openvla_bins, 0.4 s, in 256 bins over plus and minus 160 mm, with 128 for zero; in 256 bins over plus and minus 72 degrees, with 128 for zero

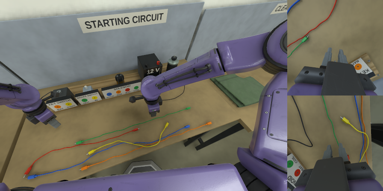R 49 90 577, 10 59 80, 19 78 -60, 24. L -451 141 538, -6 66 75, -86 -42 30, 24. Base. Head -5 53. Camera 1487, 0 -61 -80

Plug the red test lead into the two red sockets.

123 134 125 128 130 132 65 121 132 126 128 125 124 65 128 128 128 128 128
